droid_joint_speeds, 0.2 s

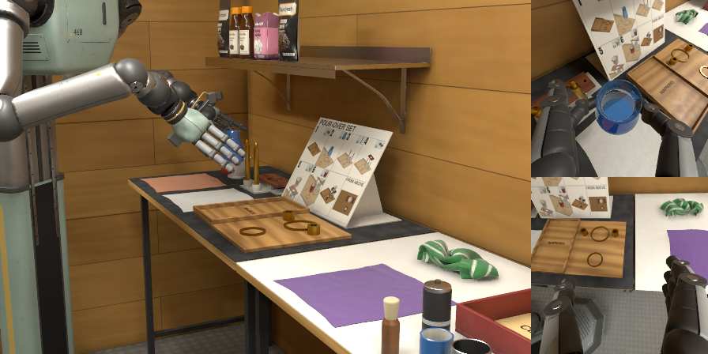R joints 21 36 -24 112 -65 -30 150, 550 -98 1055, 44 55 -71, 79 -62 1, 126, tips 0 -75 145, 23 74 147, 0 74 147, -23 74 147. L joints -50 14 53 121 -49 -9 128, 308 509 1007, 79 1 -61, 0 -100 -1, 49, tips 0 32 144, 23 -84 143, 0 -34 146, -23 -77 145. Torso joints 913. Base. Camera 1241 -1574 1333, -36 91 -20, 93 36 -1

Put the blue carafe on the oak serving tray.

[0.00, 0.00, 0.00, 0.00, 0.00, 0.00, 0.00, 0.00, 0.000, 0.000, 0.000, 0.000, 0.000, 0.000, 0.000, 0.000, 0.000, 0.000, 0.000, 0.000, 0.22, 0.24, -0.40, 0.08, -0.14, -0.11, -0.11, 0.73, 0.000, 0.000, 0.000, 0.000, 0.000, 0.000, 0.000, 0.000, 0.000, 0.000, 0.000, 0.000, 0.001, 0.000, 0.000, 0.00]
